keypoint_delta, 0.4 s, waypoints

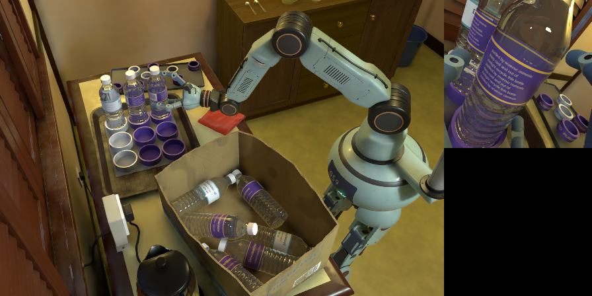R -214 913 1120, -99 -2 16, 16 1 99, 117, tips 0 -65 146, 56 34 147, -60 34 147. Base. Camera 1021, 0 73 69, 100 0 0

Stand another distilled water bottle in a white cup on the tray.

R501498501502499511498499490t500504501i497496500m507496500
